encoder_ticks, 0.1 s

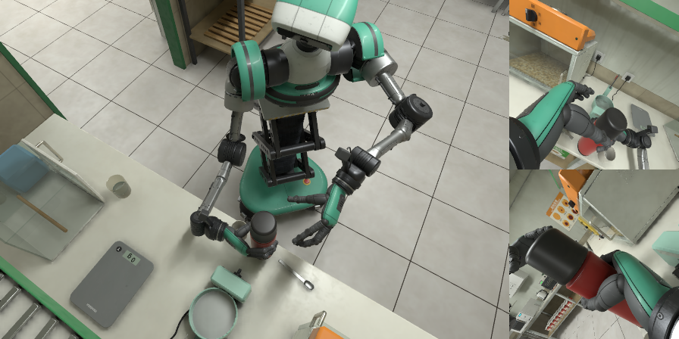R joints 34 13 26 79 88 -87 19, 563 -256 153, -8 100 0, 100 8 -1, 52, tips 15 8 124, 21 76 125, 4 74 125, -12 78 122, -28 89 108. L joints 92 11 -69 76 -106 43 -103, 582 -204 299, -14 -84 -52, -99 16 1, 96, tips 15 9 124, 21 -103 125, 4 -103 125, -13 -104 122, -28 -102 103. Torso joints 244. Camera 816 -366 1022, -48 12 -87, 24 97 0
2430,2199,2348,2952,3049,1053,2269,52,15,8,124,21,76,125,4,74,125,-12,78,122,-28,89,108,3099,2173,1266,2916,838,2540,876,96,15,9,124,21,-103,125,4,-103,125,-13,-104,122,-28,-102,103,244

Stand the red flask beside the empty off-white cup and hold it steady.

2427,2199,2347,2951,3049,1054,2265,38,17,41,120,21,55,120,4,61,120,-12,70,121,-28,88,109,3086,2134,1280,2856,917,2537,755,96,15,10,124,21,-103,125,4,-103,125,-13,-104,122,-28,-102,103,244
